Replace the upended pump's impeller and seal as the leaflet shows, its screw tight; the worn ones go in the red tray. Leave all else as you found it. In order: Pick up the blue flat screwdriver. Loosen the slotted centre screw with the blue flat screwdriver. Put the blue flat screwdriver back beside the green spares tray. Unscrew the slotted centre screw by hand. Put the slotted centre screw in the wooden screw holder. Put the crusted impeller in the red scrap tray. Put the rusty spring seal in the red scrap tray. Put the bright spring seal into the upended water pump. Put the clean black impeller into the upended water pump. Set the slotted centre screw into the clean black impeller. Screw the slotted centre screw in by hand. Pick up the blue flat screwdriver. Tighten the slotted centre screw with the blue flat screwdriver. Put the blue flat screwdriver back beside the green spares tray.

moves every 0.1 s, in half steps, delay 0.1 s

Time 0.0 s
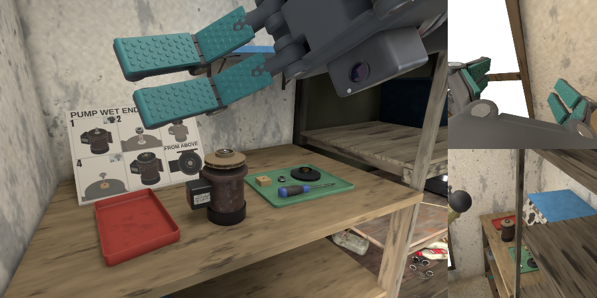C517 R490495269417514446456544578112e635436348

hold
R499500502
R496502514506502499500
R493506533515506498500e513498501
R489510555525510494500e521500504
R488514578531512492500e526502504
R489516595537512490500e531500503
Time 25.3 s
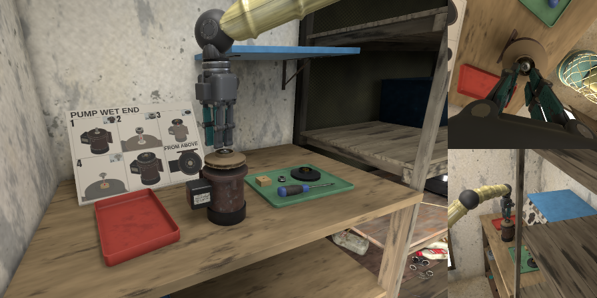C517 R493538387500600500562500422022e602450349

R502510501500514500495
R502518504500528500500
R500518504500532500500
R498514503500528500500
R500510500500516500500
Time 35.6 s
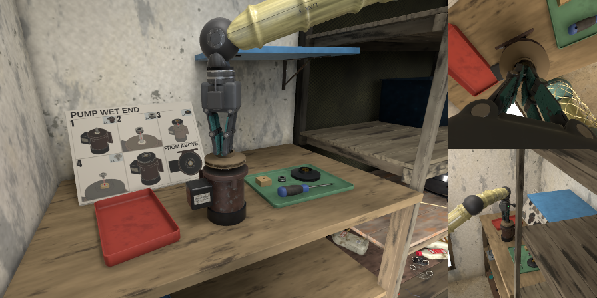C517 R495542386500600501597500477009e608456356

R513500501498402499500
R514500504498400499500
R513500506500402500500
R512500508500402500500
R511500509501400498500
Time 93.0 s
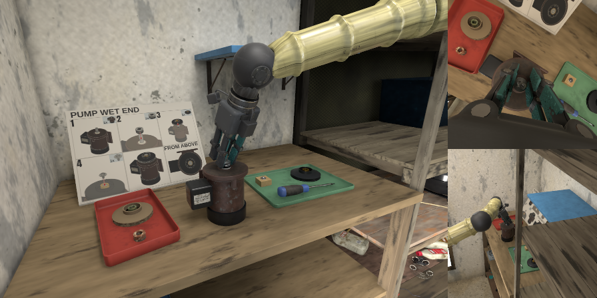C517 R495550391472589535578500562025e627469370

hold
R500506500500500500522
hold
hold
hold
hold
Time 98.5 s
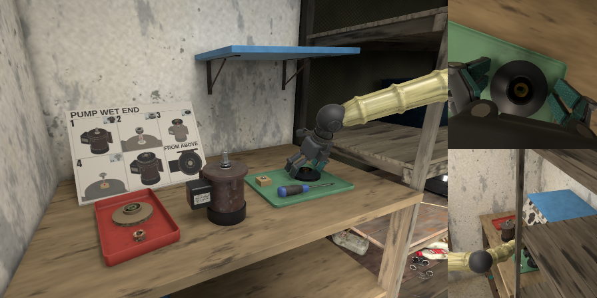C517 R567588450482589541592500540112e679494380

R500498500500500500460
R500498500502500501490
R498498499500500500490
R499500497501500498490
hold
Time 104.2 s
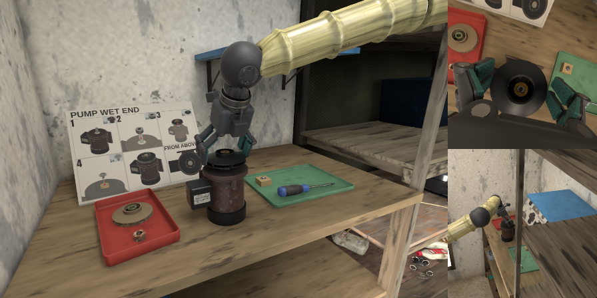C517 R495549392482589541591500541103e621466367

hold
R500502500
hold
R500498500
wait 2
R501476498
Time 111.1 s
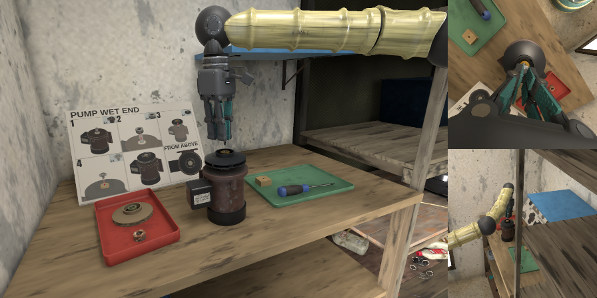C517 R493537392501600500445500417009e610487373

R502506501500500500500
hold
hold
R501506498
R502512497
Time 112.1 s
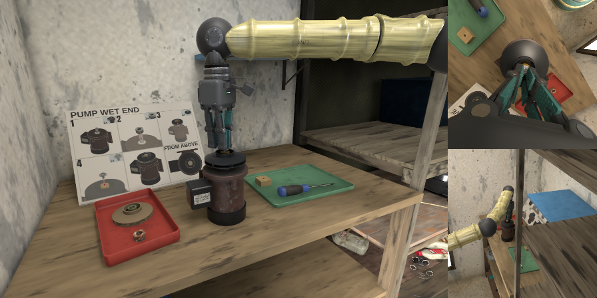C517 R493542392500600500445500417009e611489374

hold
hold
R503502502500524500500
R506502506500552500500
R510502506500576500500
R512502508500594500500
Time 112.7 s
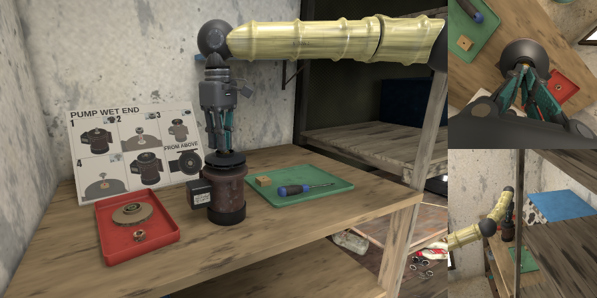C517 R493542392500600500430500428009e611489374

R513502506500602500500
R515502502501602498500
R514502500499602497500
R514502497498604499500
R513502494501604498500
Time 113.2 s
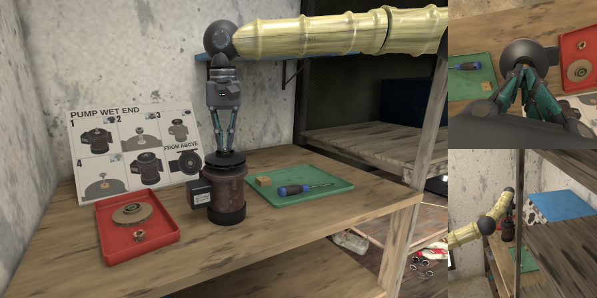C517 R496542393500600500401500514009e615483374

R511502493501602498500
R511502490498602499500
R509502489498604499500
R507502488498602499500
R503500488499602497500
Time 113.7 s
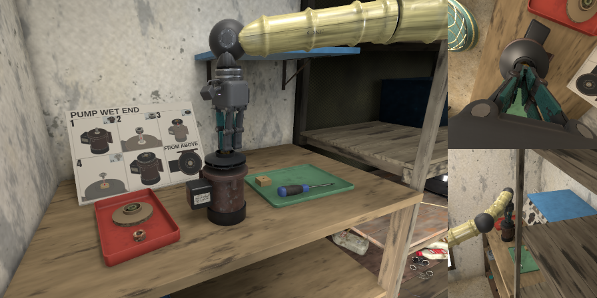C517 R499542391499600500456500590009e617476372

R501500487499604497500
R499500487500602500500
R496500488500602500500
R495500490500602500500
R491500492500602500500
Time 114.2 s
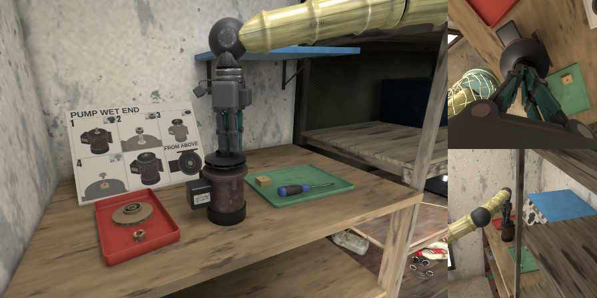C517 R499542388500600500550500586009e616468367

R490500494500604500500
R489500495500604500500
R488500497500604500500
R488500500500602500500
R489500502500602500500
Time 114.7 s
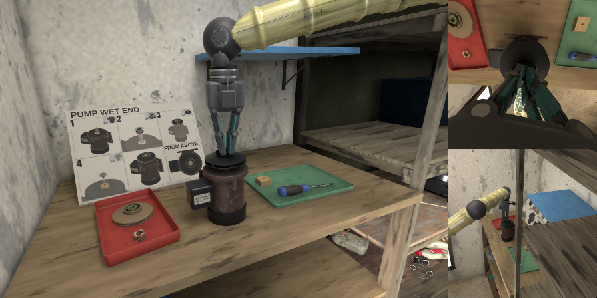C517 R496542386500600500600500506009e611459360

R490500505500602500500
R490500508500600500500
R493500507501574498500
R497500505501546498500
R499500502502522501500
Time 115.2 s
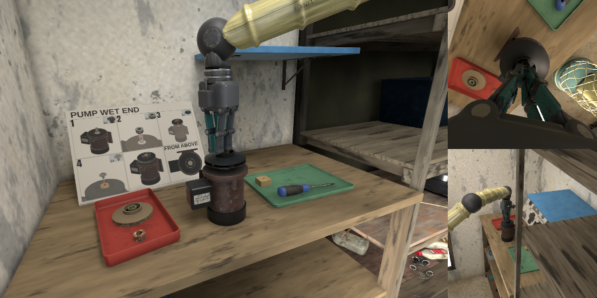C517 R493542387500600499568499427009e604453352

hold
R502500501
R502500501501500498500
hold
R500500500500498500510
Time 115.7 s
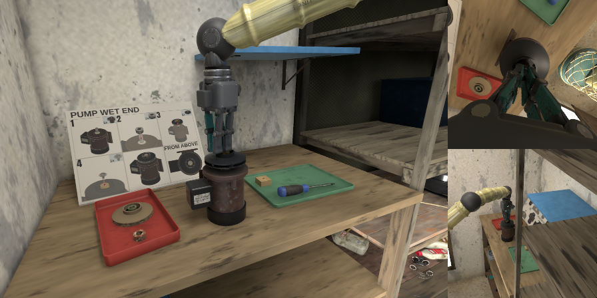C517 R493542388500600500560500420009e603452351

R500500500500498500508
hold
hold
R499500497500496500500
R502498497500476500500
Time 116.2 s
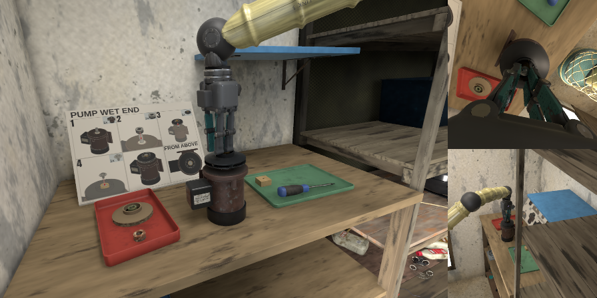C517 R493542388500600500560500420017e603452351

R505496496500452500500
R509496494500426500500
R511498493500406500500
R512500496500398500500
R513500499500398500500e525524528
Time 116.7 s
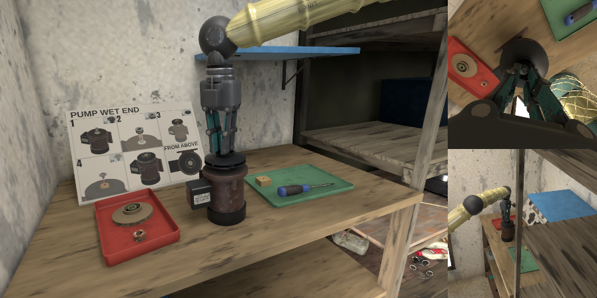C517 R495541386500600500593500462017e608456356

R512500500500398500500
R512498503500398500500
R511500505500398500500
R512500508500396500500
R509500508500398500500
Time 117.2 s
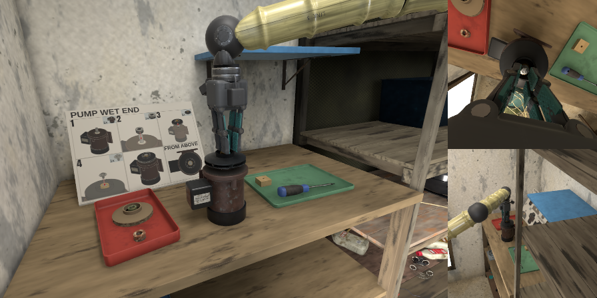C517 R498541387500600500583500556017e614464364

R508500510500398500500
R502502511501396498500
R501502513501396498500
R498500511500398500500
R497498512500398500500
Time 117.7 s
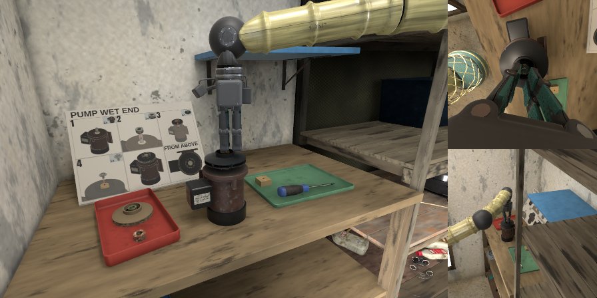C517 R500542390500600500499500600017e617473370

R494500513500398500500
R491500511500398500500
R490502508500398500500
R490500505500398500500
R489500502500398500500
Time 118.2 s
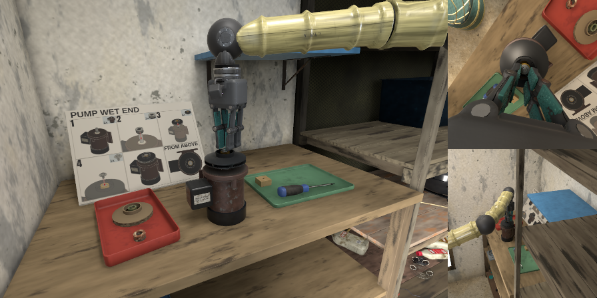C517 R498541393500600500417500556017e616481373

R487500501501398498500
R485500498500396500500
R486500496500396500500
R487502494502398501500
R489504491502402501500
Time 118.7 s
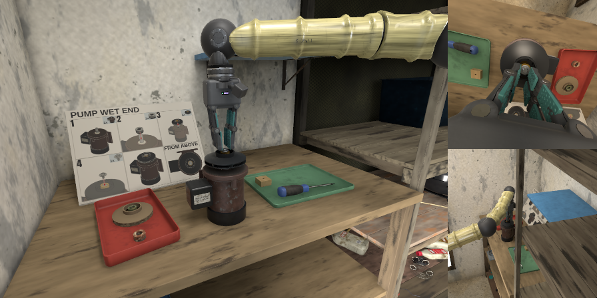C517 R495541393500600499407500462017e613487374

R493504493500424500500
R496502495500452500483
R498502499500478500500
hold
hold
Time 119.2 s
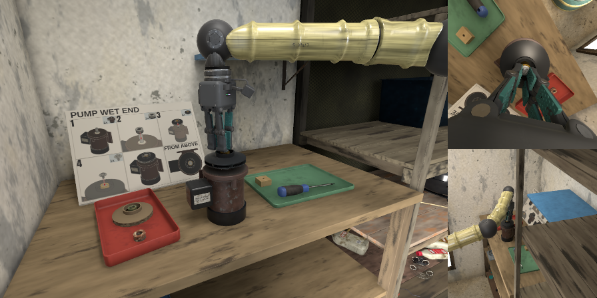C517 R493542392500600500445500416010e611491375

hold
hold
R503500502500524500500
R506500506500552500500
R508500505500576500500
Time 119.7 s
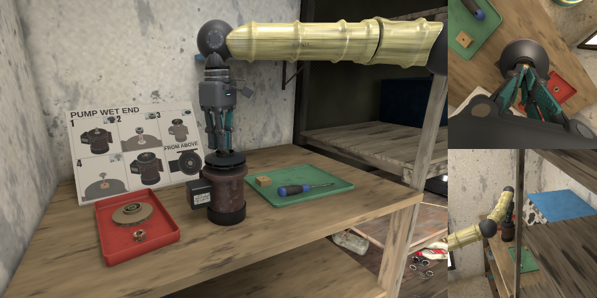C517 R493542392500600500435500424009e611490375

R512500508501594498500
R513500506501602498500
R515500502501604498500
R514500500501602498500
R515500498501604498500
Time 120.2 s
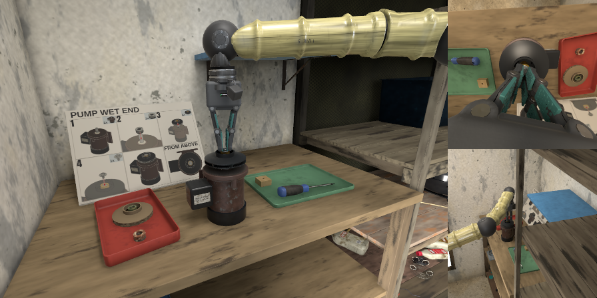C517 R496542393500600500400500503009e614486374

R515500495500604500500
R513500494498604499500
R511500490498604499500
R509500489499604497500
R508500488499604497500
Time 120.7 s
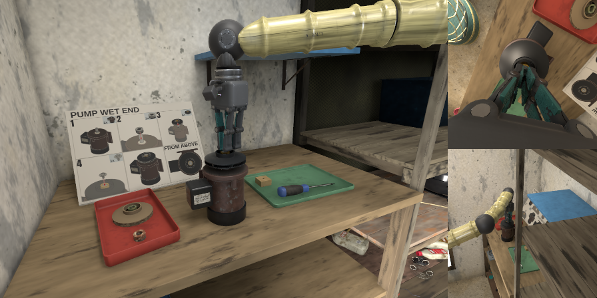C517 R499542392499600500447500585009e617479373

R506500487501604498500
R501500487500604500500
R499500487498604499500
R496500488498606499500
R495500490500606500500
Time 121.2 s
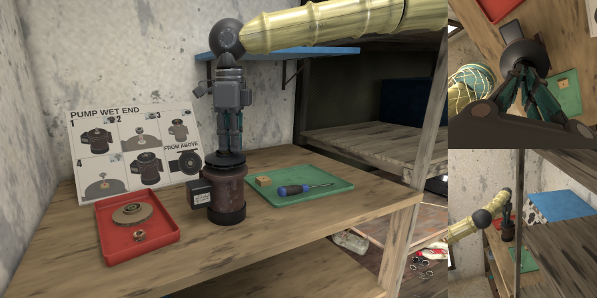C517 R499542388500600500541500591009e617471369

R492500490501604498500
R491500492500604500500
R489502495500602500500
R489502498500602500500e475466468
R488502500500604500500
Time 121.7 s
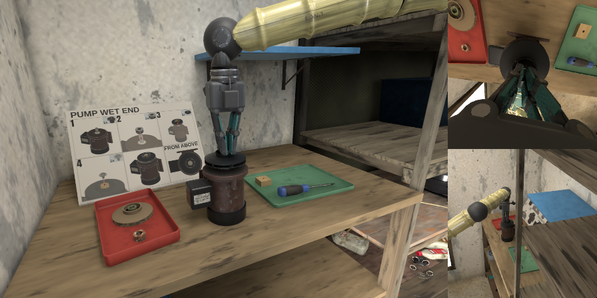C517 R497542386500600500599500517009e612463363

R489502502501604498500
R490502505501604498500
R491502506500600500500
R494500506500576500500
R497500505501548498500
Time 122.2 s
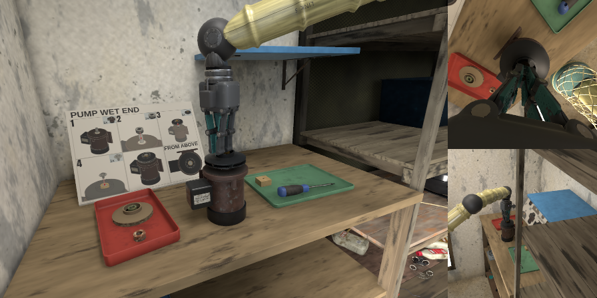C517 R494542387500600499572500430009e605455354

R499500502501524498500
hold
hold
R502500501500498500510
R502500501500498500508
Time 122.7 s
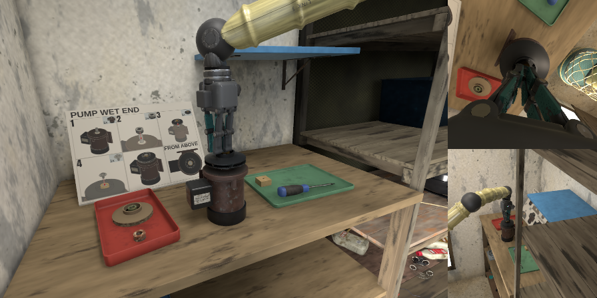C517 R493542388500600500560500420009e603453352

hold
hold
R499500497500496500500
R500498496500476500500
R505496496500452500500
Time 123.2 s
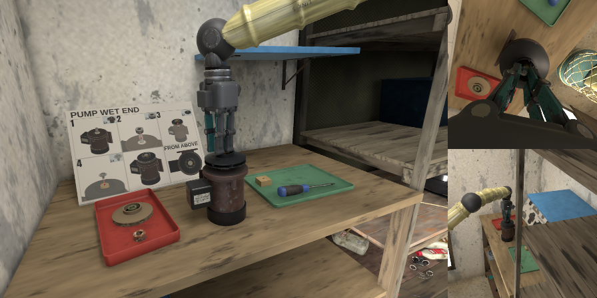C517 R493542388500600500563500422017e603453352

R509496494500426500500
R511498493500408500500
R512498496500400500500
R511500498500398500500
R513500499500396500500
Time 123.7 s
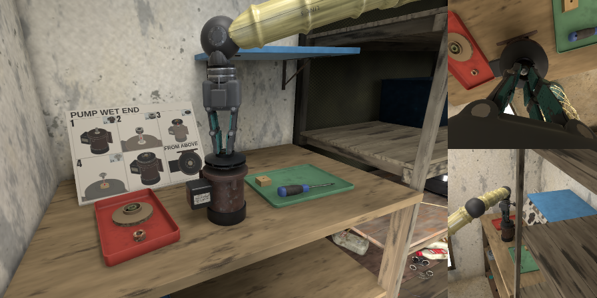C517 R496542386500600500600500490017e609458358

R512500503500398500500
R513500506500398500500
R510500506500398500500
R509500508500398500500
R505500510500398500500
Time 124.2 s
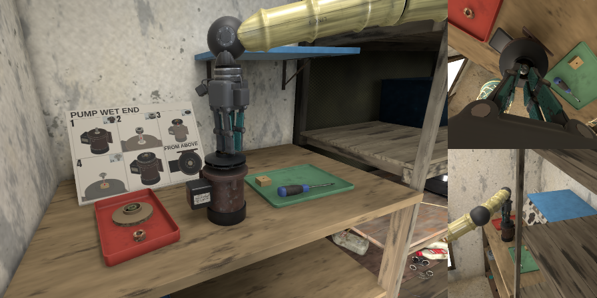C517 R499542388500600500563500578017e616467366

R504502512500398500500
R501500513500396500500
R500500512500398500500
R495500511500400500500
R494500510501398498500
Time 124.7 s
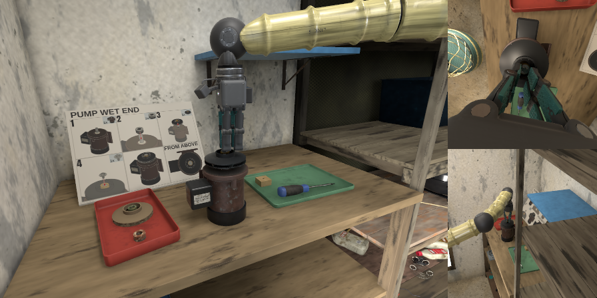C517 R500542391500600500471500596017e618476371

R492500509501396498500
R490500508500398500500
R489500507500398500500
R488500504500398500500
R486500500500396500500
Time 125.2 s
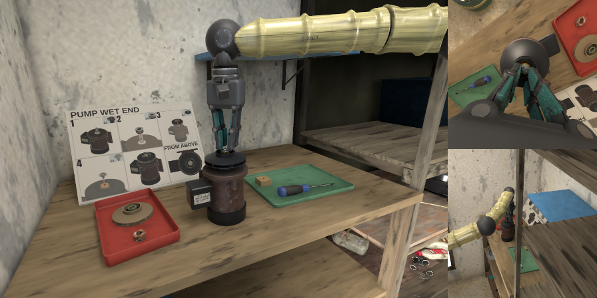C517 R497542394500600500404500529017e616484374

R487500499500398500500
R488500497500398500500
R488504492500398500500
R489504491502402501500
R493502493502426501500
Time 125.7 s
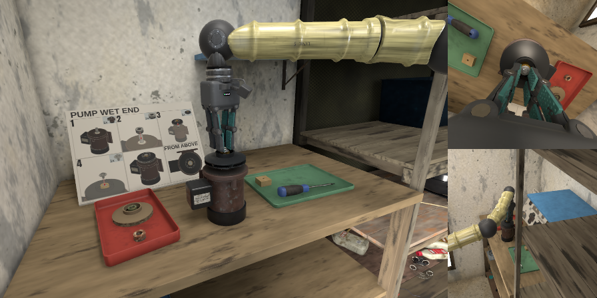C517 R494542393500600500422500437017e612489375

R496502495500454500483
R498502499500478500500
hold
R500500500500500500500
hold
hold
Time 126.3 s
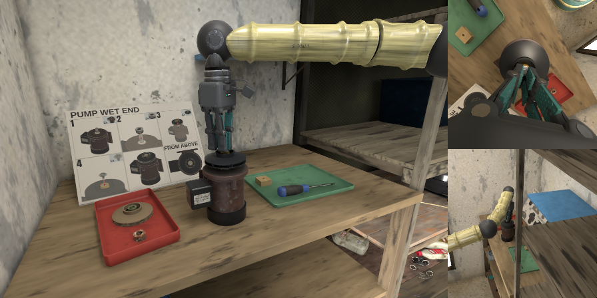C517 R493542392500600500445500417009e611491375

R502500504500524500500
R506500506500550500500
R509500508500576500500
R512500508501594498500
R513500506501602498500
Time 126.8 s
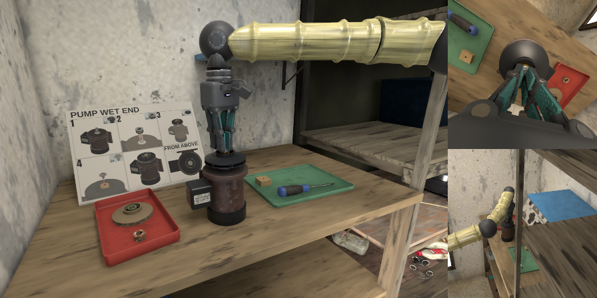C517 R494542393500600499415499448009e612490375

R514500504501604498500
R515500502501604498500
R514500500501604498500
R514500497501604498500
R513500494498604499500
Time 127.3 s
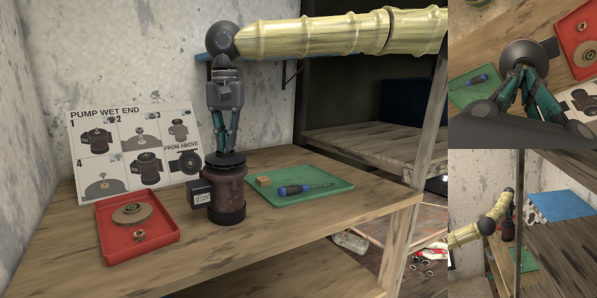C517 R497542393500600500409500541009e615484374

R511500493498604499500
R511500490499604497500
R508500488501604498500
R506500487501604498500
R503500488498604499500
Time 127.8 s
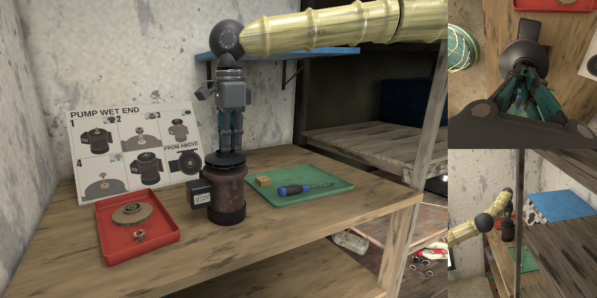C517 R500543390500600500484500599009e618477372

R500500488498604499500
R498500489500604500500
R495500490501604498500
R494500491498604499500
R491500492500604500500
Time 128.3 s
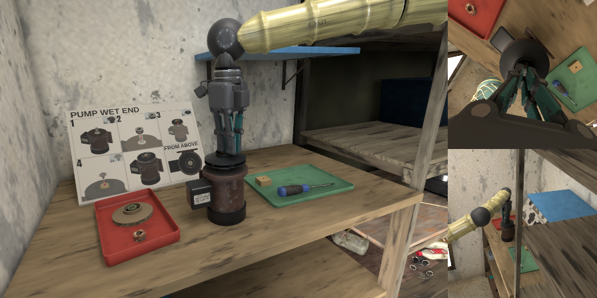C517 R499543387500600500573500569009e616468367

R490500494500604500500e476462471
R488500497500604500500
R488500500501604498500
R489500502501606498500
R490500505500604500500
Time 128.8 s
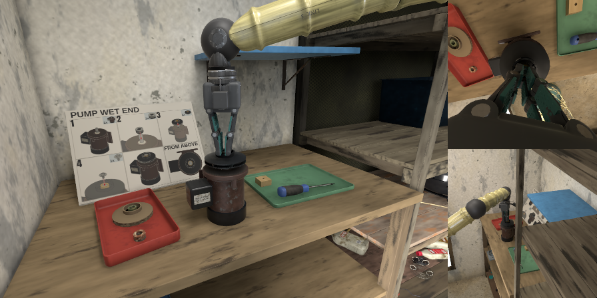C517 R495543386500600500597500477009e610460360

R491500506500598500500
R494500506501574498500
R497500505501546498500
R499500502503524499500
hold
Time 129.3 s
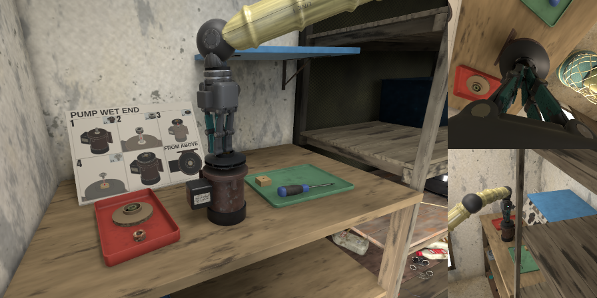C517 R493543388500600499561499421009e604454353

R500500500500500500500
hold
R500500500500500500510
R500500500500500500508
hold
hold
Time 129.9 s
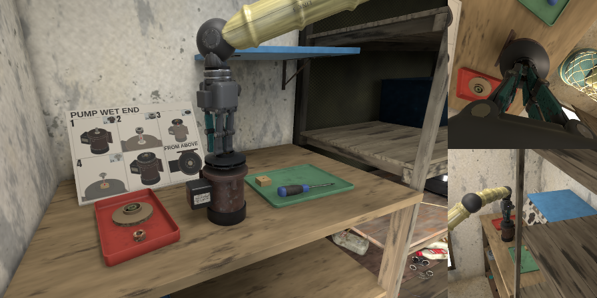C517 R493542388500600500560500420018e604454353

R501500498500494500500
R502498497500476500500
R503496495500452500500
R508496495500426500500
R511498493500406500500
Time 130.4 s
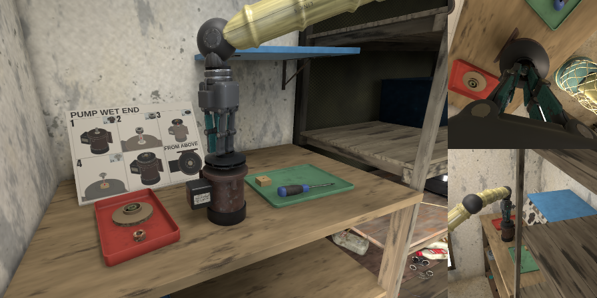C517 R494542387500600500574500433017e605455354

R513498494500400500500
R514500497500398500500
R512500500500398500500
R511500502500398500500
R511500505500398500500
